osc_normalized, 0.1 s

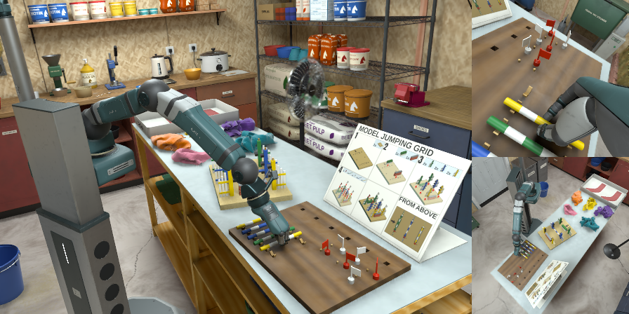R 122 -703 35, 34 10 -93, -43 -87 -25, 1, tips 15 35 124, 16 58 125, 7 44 69. Base. Camera -702 -1179 684, 74 55 -37, 57 -82 -7

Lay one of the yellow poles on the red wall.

[0.004, 0.003, 0.030, 0.000, 0.000, 0.000, 1.00, 0.000, 0.000, 0.000, 0.000, 0.000, 0.000, 0.000, 0.000, 0.000, 0.000, 0.000, 0.000]
